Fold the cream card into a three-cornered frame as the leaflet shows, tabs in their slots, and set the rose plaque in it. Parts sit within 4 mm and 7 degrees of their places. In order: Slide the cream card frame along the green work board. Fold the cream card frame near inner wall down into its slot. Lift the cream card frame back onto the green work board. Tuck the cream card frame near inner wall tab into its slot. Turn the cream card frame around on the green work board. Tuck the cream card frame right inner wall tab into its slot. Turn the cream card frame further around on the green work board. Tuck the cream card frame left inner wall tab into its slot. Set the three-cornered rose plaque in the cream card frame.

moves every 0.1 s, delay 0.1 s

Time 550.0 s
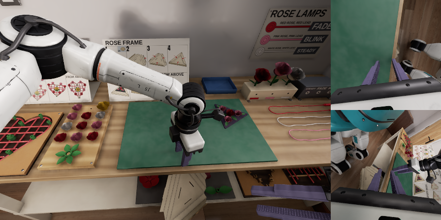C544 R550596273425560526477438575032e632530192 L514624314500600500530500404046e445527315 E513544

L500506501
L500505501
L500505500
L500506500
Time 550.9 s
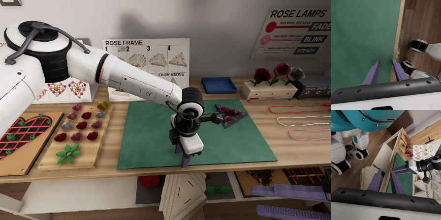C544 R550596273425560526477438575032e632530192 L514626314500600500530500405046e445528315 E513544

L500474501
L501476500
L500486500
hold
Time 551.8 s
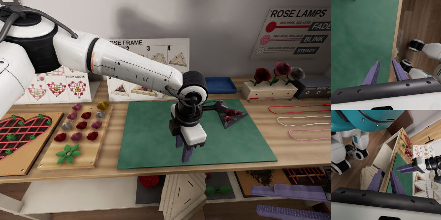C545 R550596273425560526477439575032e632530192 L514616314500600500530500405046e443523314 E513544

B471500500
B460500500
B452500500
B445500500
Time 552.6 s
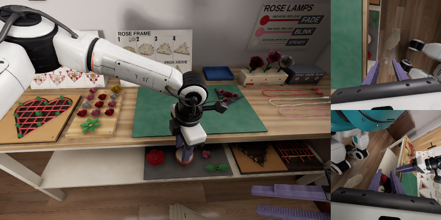C544 R550596273425560526477438575032e632530189 L514616314500600500530500404046e443524311 E513544

B443500500
B450500500
B458500500
B467500500
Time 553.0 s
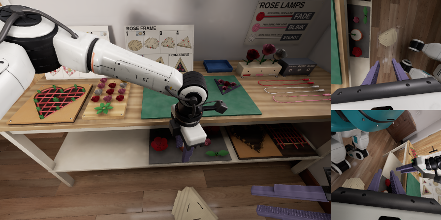C544 R550596274425560526477438575032e632530192 L514616314500600500530500404046e444524314 E513544

B478500500
B490500500
hold
hold
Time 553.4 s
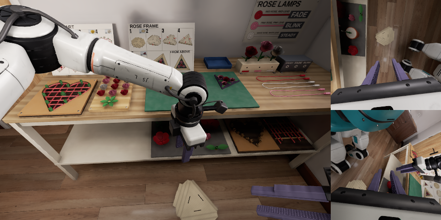C544 R550596274425560526477438575032e632530193 L514616314500600500530500404046e444524315 E513544

hold
hold
hold
hold
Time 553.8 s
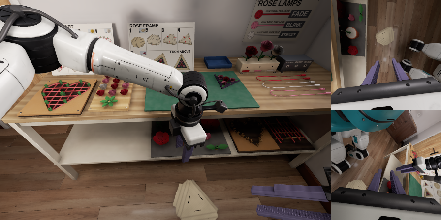C545 R550596273425560526477438575032e632530192 L514616314500600500530500405046e444524314 E513544

R500502500 L500502500
R500505500e500505500 L500505500e500505500
R500510500e500510500 L500510500e500510500
R500514500e500515499 L500514500e500515500
R500518500e500518500 L500518500e500518500
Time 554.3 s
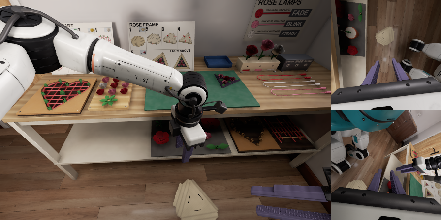C544 R550596273425560526477438575032e632531192 L514617314500600500530500404046e444525314 E513544

R500522500e500520501 L500522500e500521500
R500526500e501523501 L500526500e501523500
R500523500e500522500 L500523500e501522500
R501521500e500521500 L500521500e500521500
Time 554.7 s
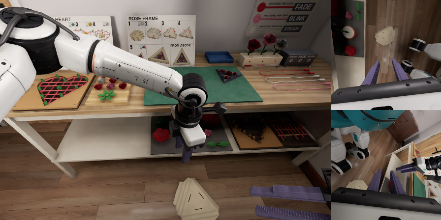C545 R550598273425560526477438575032e633530193 L514618314500600500530500405046e444524314 E513544

R500521500e500520500 L500520500e500520500
R500520501e500521500 L500521500e500521500
R500520500e500521500 L501521500e500522500
R500521499e500521500 L500521500e500521500
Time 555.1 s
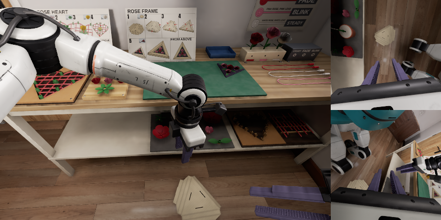C545 R550597273425560526477438575032e633532193 L514618314500600500530500404046e444526314 E513544

R500520500e500520500 L500519500e500519500
R500519500e500519500 L500518500e500519500
R500519500e500518500 L500518500e500519500
R500520500e500519500 L500520500e500520500
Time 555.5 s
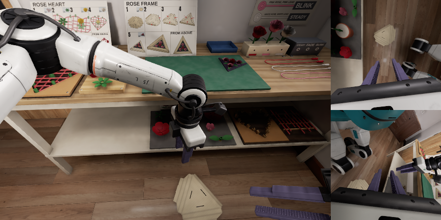C544 R550598273425560526477438575032e633531193 L514618314500600500530500404046e444525314 E513544

R500519500e500520500 L500520500e500520500
R500518500e500519499 L500518500e500519500
R500519500e500519500 L500519500e500519500
R500519500e500519500 L500519500e500519500
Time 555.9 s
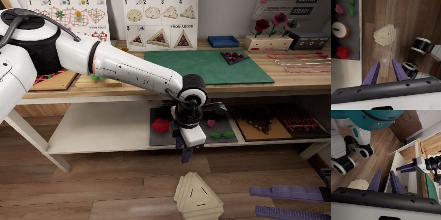C544 R550598273425560526477438575032e633532193 L514618314500600500530500404046e444526314 E513544

R500519500e500519500 L500519500e500519500
R500519500e500519500 L500519500e500519500
R500518500e500518500 L500518500e500518500
R500517500e500517500 L500517499e500517500
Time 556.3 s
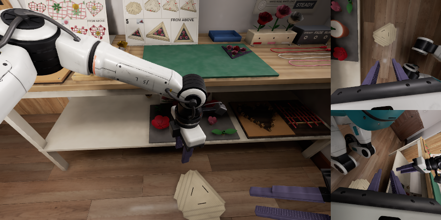C545 R550598273425560526477438575032e633532193 L514618314500600500530500404046e444526314 E513544

R500518500e500517500 L500518499e500517500
R500519500e500518500 L500519500e500518500
R500518500e500519499 L500518500e500519500
R500516500e500518499 L500516500e500518500
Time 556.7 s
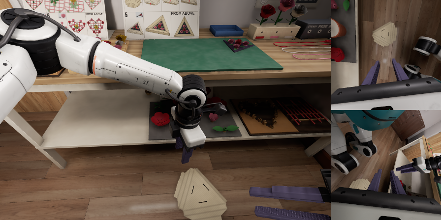C545 R550598273425560526477438575032e633531193 L514618314500600500530500404046e444525314 E513544

R500514500e500515499 L500514500e499516500
R500510500e499512499 L500510500e499512499
R500505500e499508500 L500505500
hold
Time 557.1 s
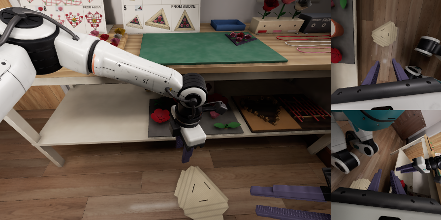C545 R550596273425560526477439575032e632530192 L514616314500600500530500405046e444523314 E513544

R500500500
hold
hold
hold
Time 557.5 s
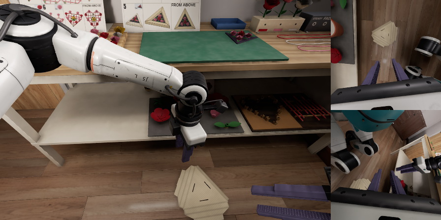C544 R550596273425560526477438575032e632530192 L514616314500600500530500405046e444523314 E513544

E492502
E470508
E440516
E407525
E380532
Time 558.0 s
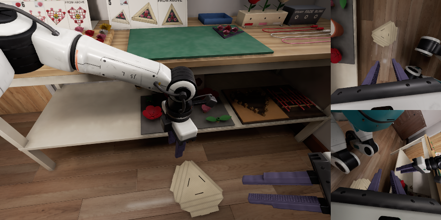C547 R543595281421560514465438571032e637529214 L501615316500600500544500410046e431522305 E504547

E361537
E354539
E357538
E372534
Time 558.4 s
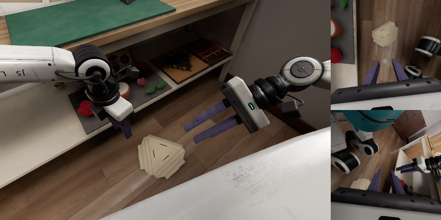C557 R501591299430560462429438533032e616525305 L446612300500600500591500458046e399519247 E465557

E396527
E429519
hold
hold
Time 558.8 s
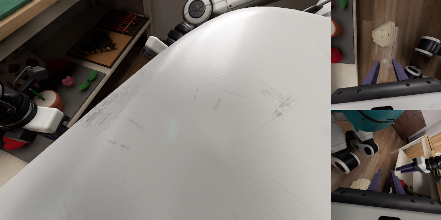C563 R476590296449560439421438505032e581523344 L425610277500600500600500494046e400517211 E444563

hold
hold
hold
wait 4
Re503507499
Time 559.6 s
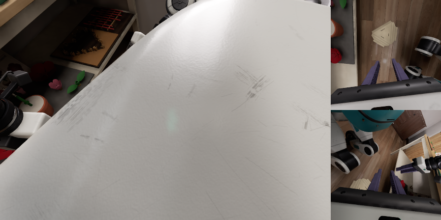C563 R475590296450560438421438504032e579523346 L425610276500600500600500496046e401517209 E443563

hold
Re501505500
hold
Re501506500
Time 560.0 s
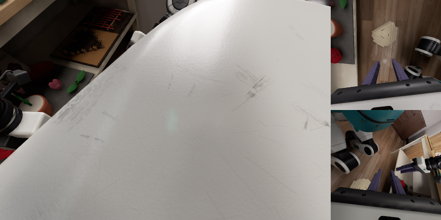C563 R475590296450560438421438504032e580526346 L425610276500600500600500496046e401517209 E443563

R503508505501503499524
R510524516505510497500
R517539525507515495500e514485488
R518544529508517494500
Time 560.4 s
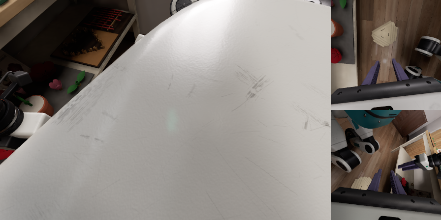C563 R479600302445566448420441511053e584523342 L425610276500600500600500496046e401517209 E443563

R518543529509518494500
R518540526508517494500
R516536525507515494500
R514531522506512495500
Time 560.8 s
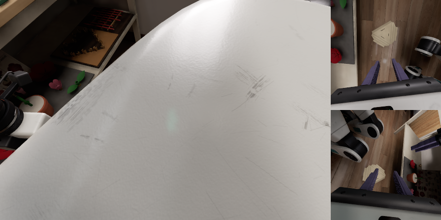C563 R486616313441574469419446524056e584519342 L425610276500600500600500496046e401517209 E443563

R512525517505510496500
R511523516505510496500
R510523517505510496500
R511526519506511496500
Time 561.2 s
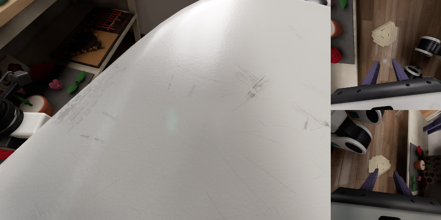C563 R491627320442580484421449532056e585523342 L425610276500600500600500496046e401517209 E443563

R512529520506512496500
R513531522506513496500
R516538525507515494500
R518542529508517493500
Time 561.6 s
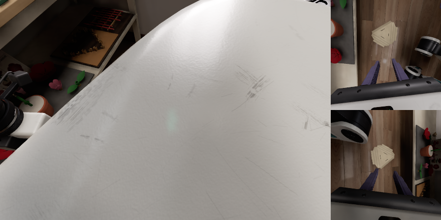C563 R497641329446584502424450543056e583532344 L425610276500600500600500496046e401517209 E443563

R519543530509518494500
R518543529509518494500
R518543528508518494500e469532512
R516538524507516495500
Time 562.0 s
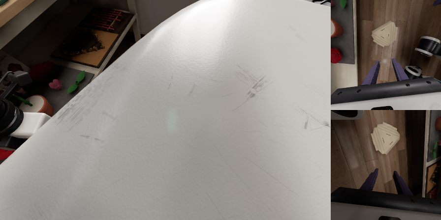C563 R504660342457587526433450555056e570544351 L425610276500600500600500496046e401517209 E443563

R510521512504509497500
R502505504
R501500500
hold
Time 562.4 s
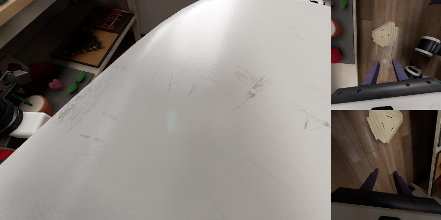C563 R508668347464586535438450560056e566548351 L425610276500600500600500496046e401517209 E443563

hold
B500500503
B500500508
B499500514
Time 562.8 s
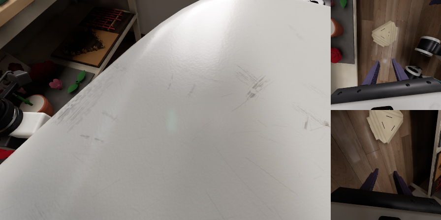C563 R508668347464587535438450560056e567548351 L425610276500600500600500496046e401517210 E443563

B498500519
B498500524
L499500500 B497500528
R499500500 B497500533
